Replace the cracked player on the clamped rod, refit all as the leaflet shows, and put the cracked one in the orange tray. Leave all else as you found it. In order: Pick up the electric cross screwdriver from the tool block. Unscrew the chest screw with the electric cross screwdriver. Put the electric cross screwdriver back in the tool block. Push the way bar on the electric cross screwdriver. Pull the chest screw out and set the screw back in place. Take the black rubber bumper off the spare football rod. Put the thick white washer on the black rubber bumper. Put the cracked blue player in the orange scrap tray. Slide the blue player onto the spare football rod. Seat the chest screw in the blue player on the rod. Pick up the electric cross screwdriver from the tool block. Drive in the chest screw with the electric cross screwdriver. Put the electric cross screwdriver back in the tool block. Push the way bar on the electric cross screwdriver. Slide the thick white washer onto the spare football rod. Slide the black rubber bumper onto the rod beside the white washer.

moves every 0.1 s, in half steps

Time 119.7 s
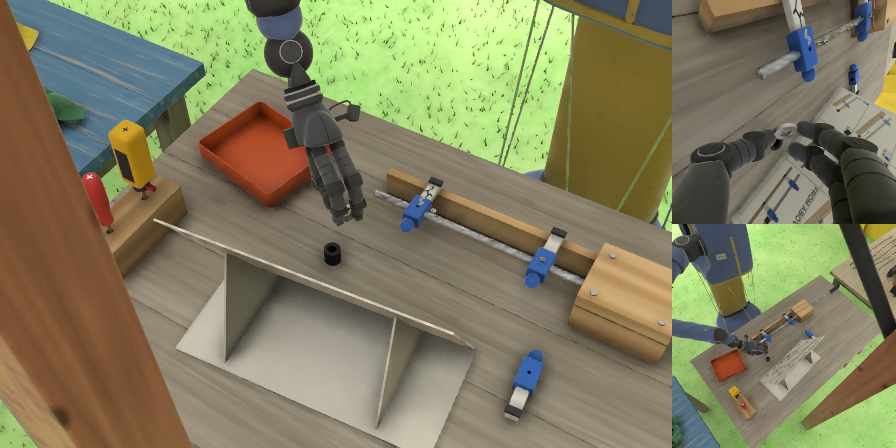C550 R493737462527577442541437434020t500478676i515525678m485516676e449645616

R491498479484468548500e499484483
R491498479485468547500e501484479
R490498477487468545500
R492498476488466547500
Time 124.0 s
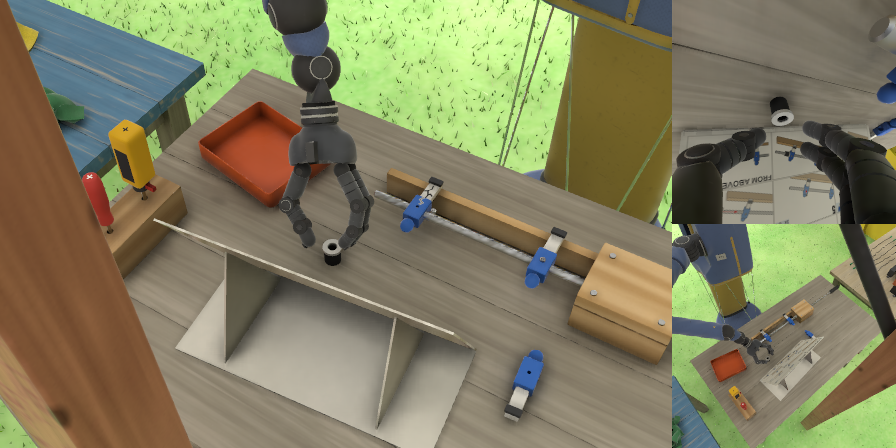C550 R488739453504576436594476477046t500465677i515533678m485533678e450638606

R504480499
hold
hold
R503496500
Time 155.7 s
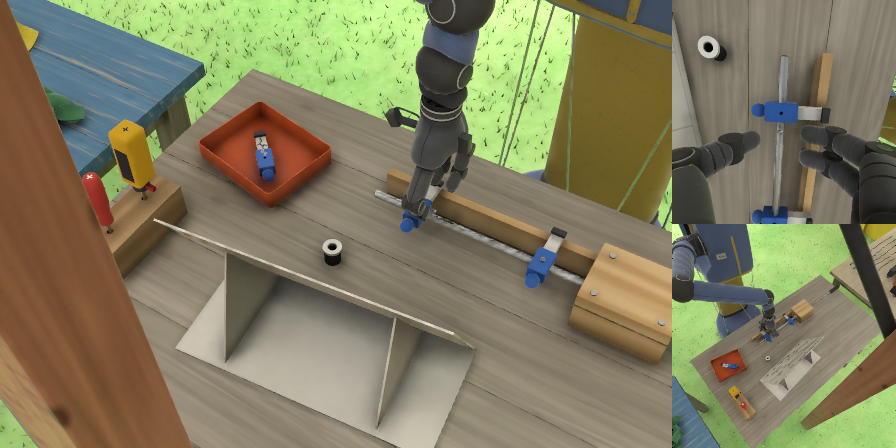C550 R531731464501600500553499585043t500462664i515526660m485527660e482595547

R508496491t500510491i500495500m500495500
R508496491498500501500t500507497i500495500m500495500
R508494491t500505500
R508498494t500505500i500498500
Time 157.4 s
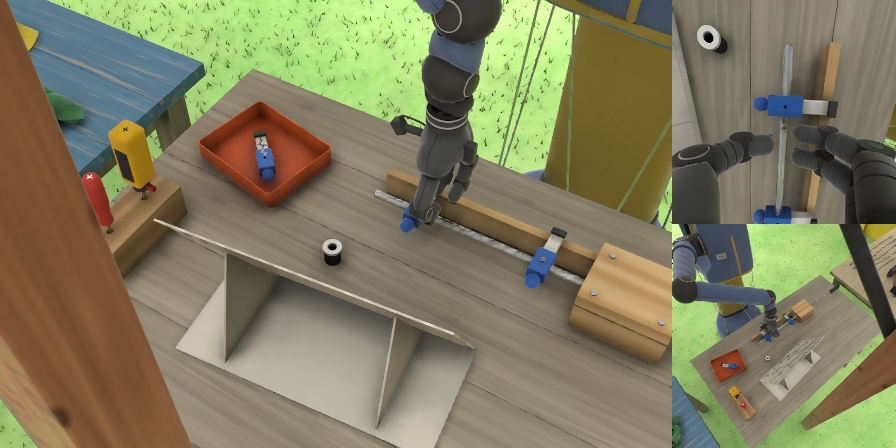C550 R533733461500600500553500585019t500478658i515520660m485520660e483597544

hold
R503498500
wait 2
R503504500501498502500
R503512500
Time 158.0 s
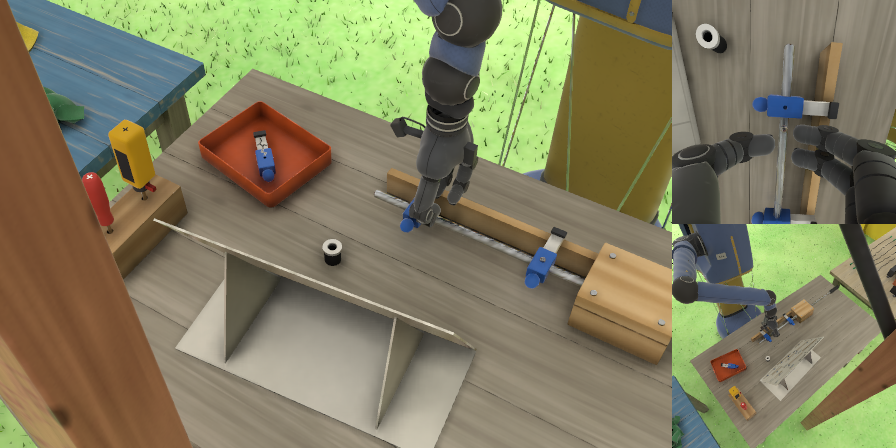C550 R533735461500600500552500585019t500478658i515520660m485520660e483597544

R503514500
R501514502e499508496
R501514502
R501512502
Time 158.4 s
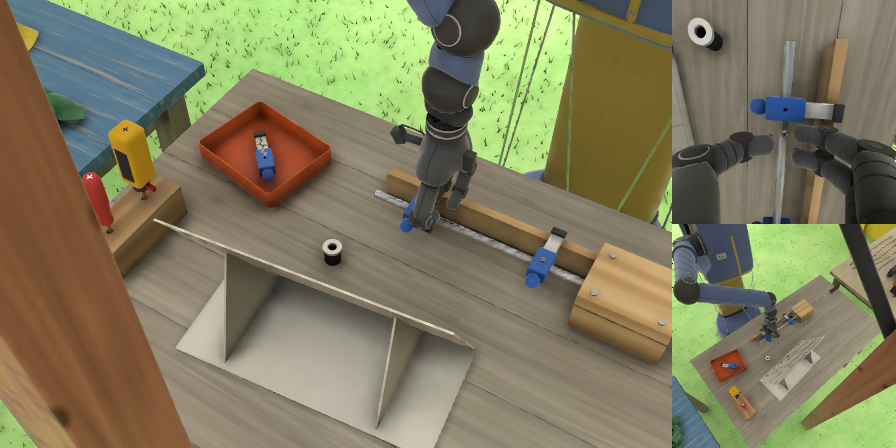C550 R532738461500600500552500585019t500478658i515520660m485520660e483598542

R503508500
R503506500
hold
hold
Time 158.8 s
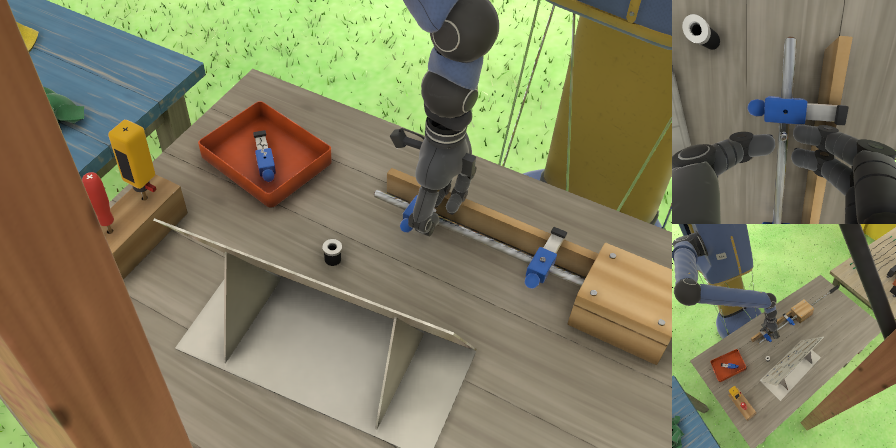C550 R532740461500600500552500585019t500478658i515520660m485520660e483600542

hold
Rt500505500i500495500m500495500
hold
Rt500505500i500495500m500495500
Rt500503500i500495500m500495500
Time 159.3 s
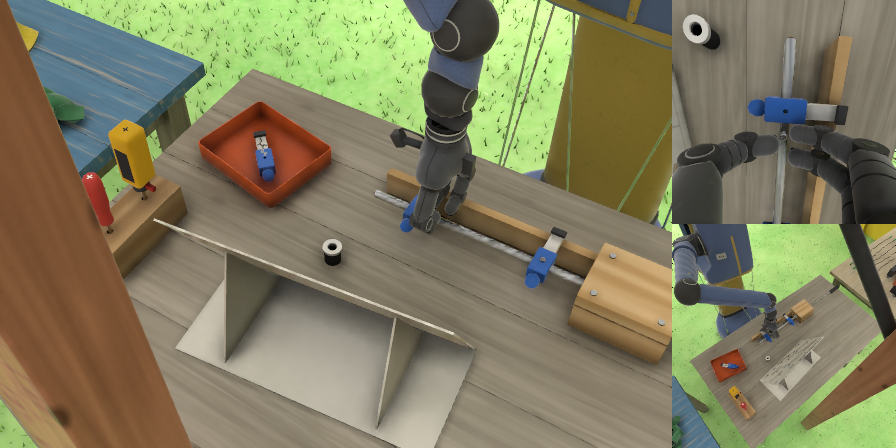C550 R532740461500600500552500585009t500483658i515515660m485515660e483600542

Rt500503500i500495500m500495500
Rt500503500i500495500m500495500
Rt500504500i500495500m500495500
Rt500504500i500501500m500495500
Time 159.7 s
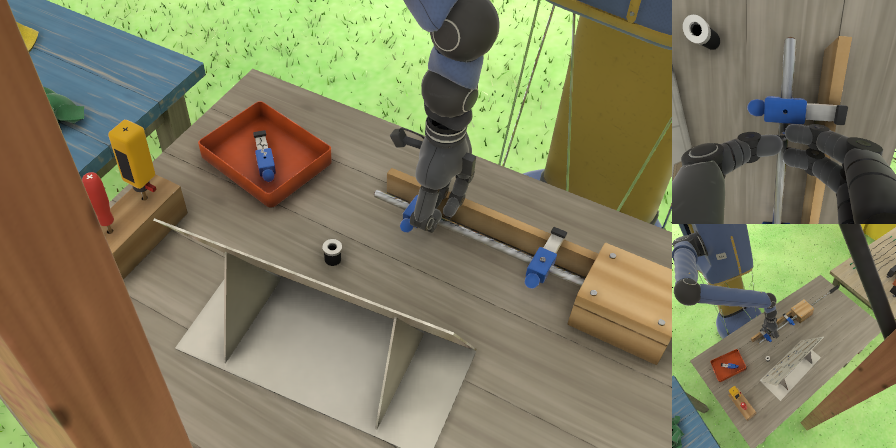C550 R532740461500600500552500585000t500487659i515510661m485509660e483600542

Rt500500499i500499499m500500499
Rt500501498i500497498m500500499
Ri500496498m500500499
hold
Rt500501500
Ri500497499
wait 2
R503496500
R503494500
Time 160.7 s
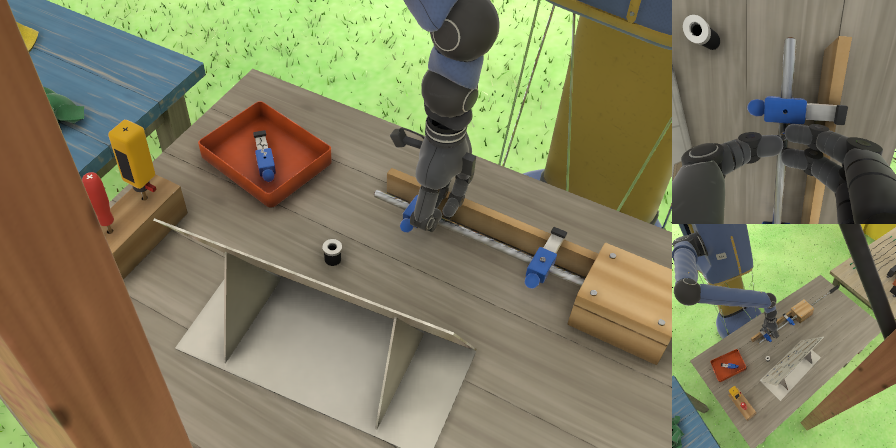C550 R532740461500600500552500585000t500487658i515510660m485508659e483600542

R503494500m500499500
R503494500i500497499
R503494500t500502500
hold
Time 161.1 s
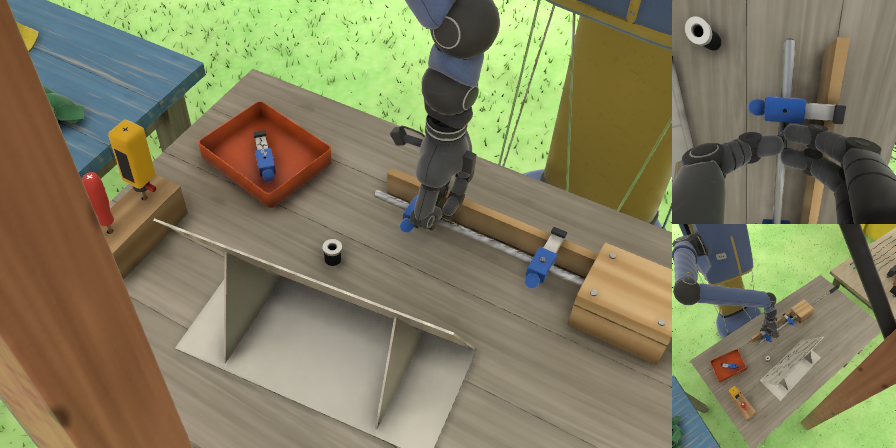C550 R532739462500600500552500585000t500488658i515509660m485507659e483599542

R502494499t500502499i500497499m500499500
hold
R503492500t500502498i500496498
R503490500
R503488500t500503498m500499500
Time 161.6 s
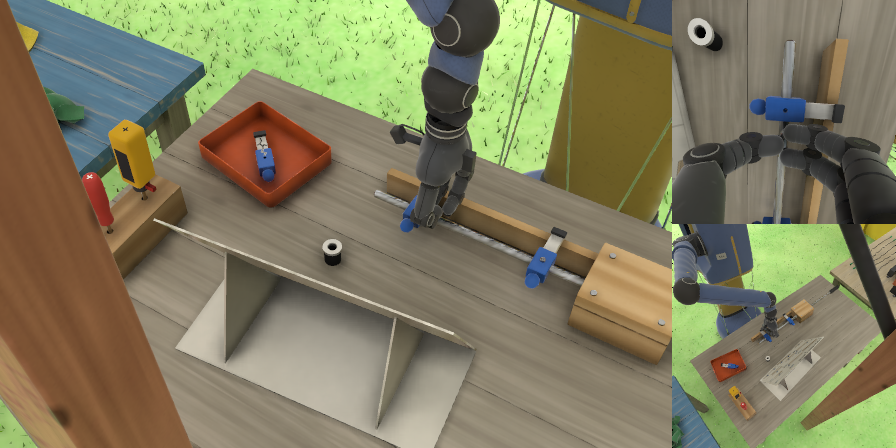C550 R532738461500600500552500585000t500488658i515509660m485506659e483599543

R503492500
hold
hold
Rt500502499
hold
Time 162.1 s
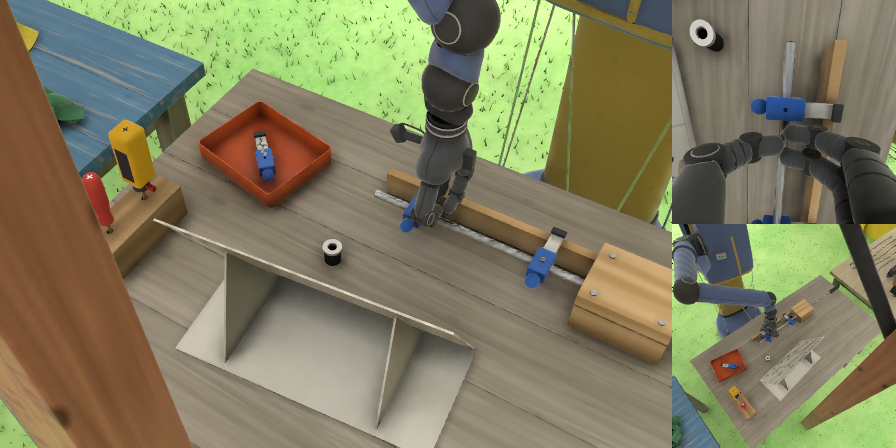C550 R532737461500600500552500585000t500488658i515509660m485506659e483598543

R503496500
R500490503
R495484506
R487488510
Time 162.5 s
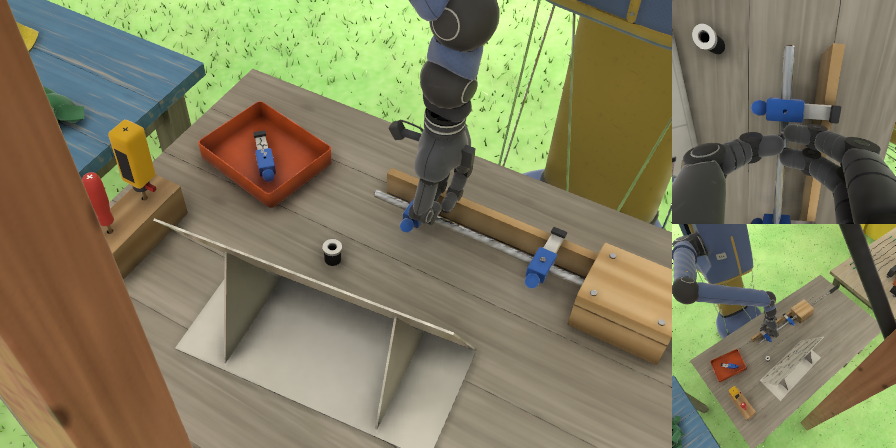C550 R531736462500600500552500585000t500488658i515509660m485506659e483597544

R480496513
R480498513
R486498511
R490498507
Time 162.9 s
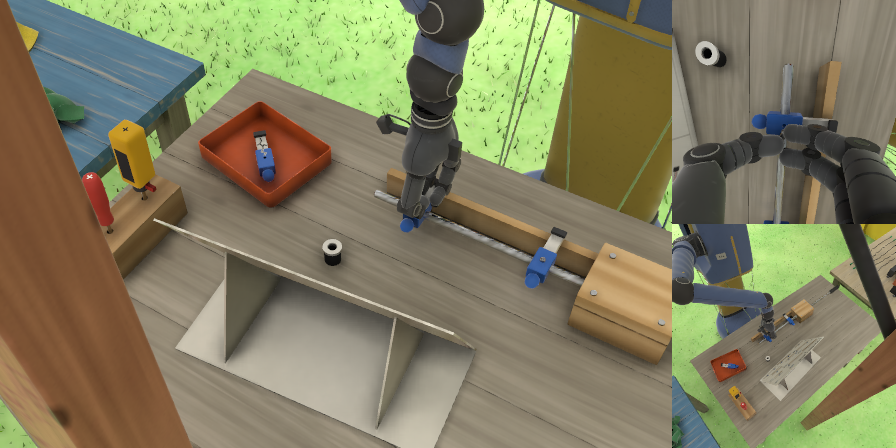C550 R527736465500600500552500585000t500488658i515509660m485506659e480597548

R495498504
hold
R503496500
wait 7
R502500503
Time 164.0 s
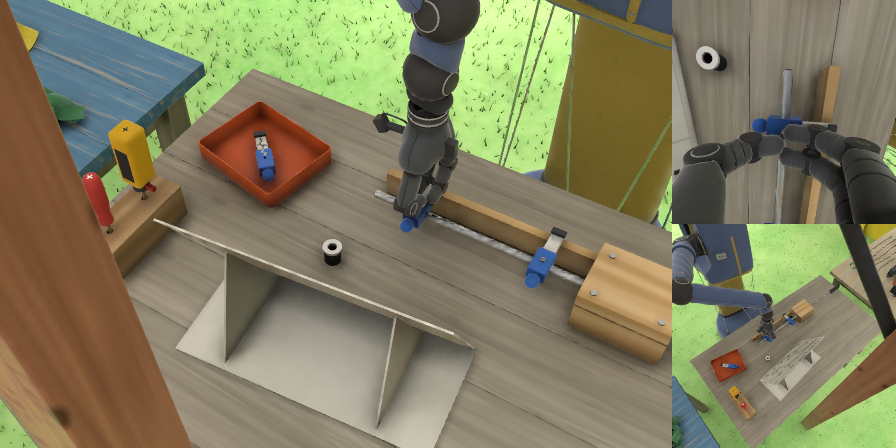C550 R526735465500600500552500585000t500488658i515509660m485506659e479597549

R504502505
hold
R503502500
R503502500
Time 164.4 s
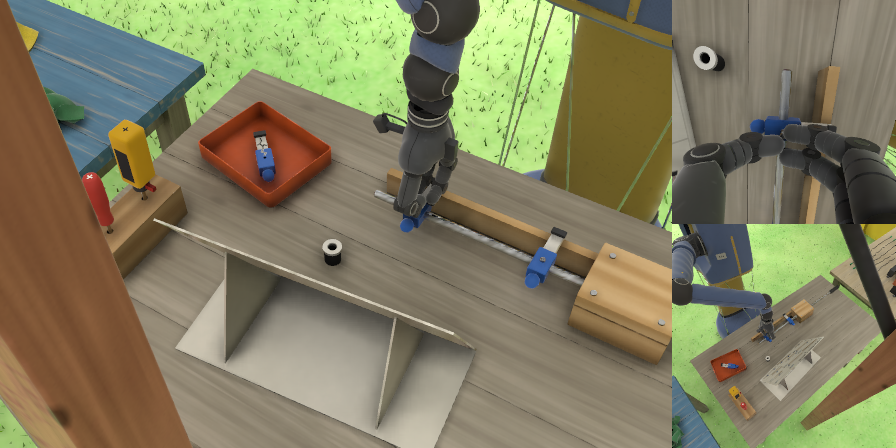C550 R526736466500600500552500585000t500488658i515509660m485506659e479598549

R504502499
R504502499
R503504500
hold
